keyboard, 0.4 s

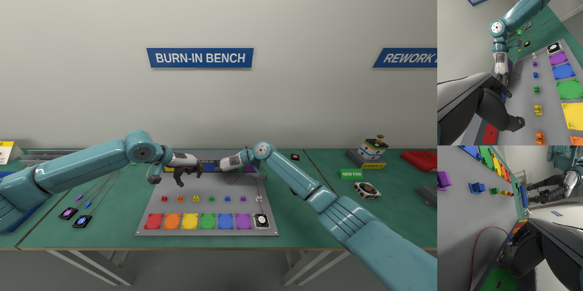R 23 487 469, -22 82 52, -97 -12 -23, 0, tips 24 39 103, 18 60 111, 6 45 62. L -104 420 353, 3 100 2, -82 3 -57, 34, tips 15 -13 124, 15 -80 126, 6 -44 74. Base. Head 0 37. Camera 517, 0 60 80, 100 0 0

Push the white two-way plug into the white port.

R> z5 thumb 1 -6 3 index 0 4 0 L> x1
